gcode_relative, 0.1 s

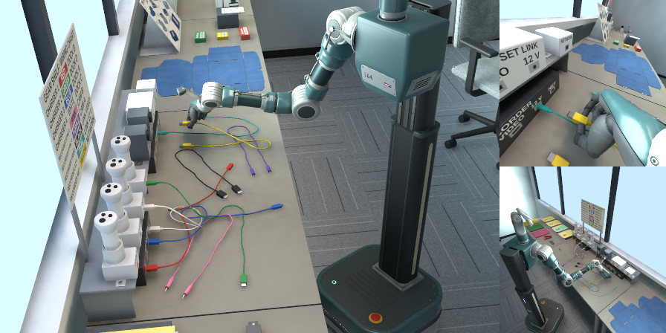R 398 -632 51, 37 -20 -91, -47 -88 0, 4, tips 18 33 107, 18 59 109, 7 45 63, -10 43 56, -22 42 51. Base. Camera 1246 1087 1168, -45 -69 -57, -82 57 -5

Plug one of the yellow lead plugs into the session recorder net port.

G91 G1 X-0.6 Y-17.0 Z-8.1 A-0.2 B-0.1 C0.7 S0.0
